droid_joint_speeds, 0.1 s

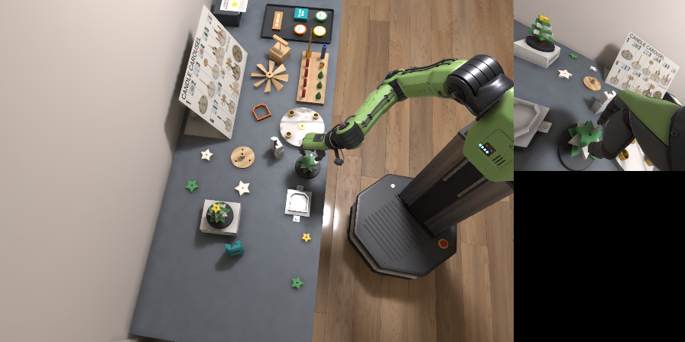R joints -12 35 121 -91 72, 391 -369 893, 5 3 -100, 53 -85 0, 22, tips 15 21 124, 15 70 126, 7 45 63, -10 43 56. Torso joints 778. Base. Camera 821 19 2164, -17 -33 -93, -83 56 -4

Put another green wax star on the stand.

[0.31, 0.08, 0.31, -0.90, 0.37, 0.73, 0.000, 0.000, 0.000, 0.000, 0.000, 0.000, 0.000, 0.000, 0.030, 0.000, -0.005, 0.025, 0.000, 0.000, 0.000, 0.00]
